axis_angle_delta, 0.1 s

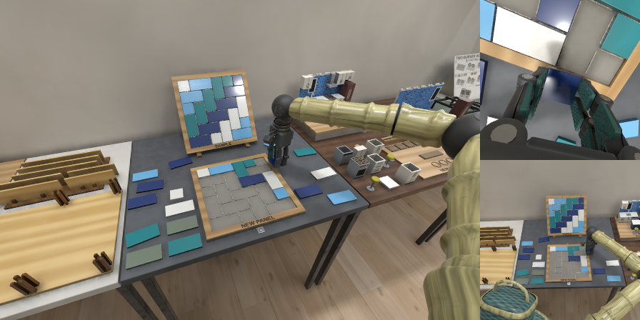R 788 -315 63, 0 0 -100, 98 19 0, 47. Base. Camera 135 -19 624, 76 -16 -63, -21 -98 0

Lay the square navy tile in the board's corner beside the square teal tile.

position: 3.4 3.1 -0.5; rotation: -0.03 -0.23 -0.97 2.1; gripper: 3.8
base: 0.0 0.0 0.0
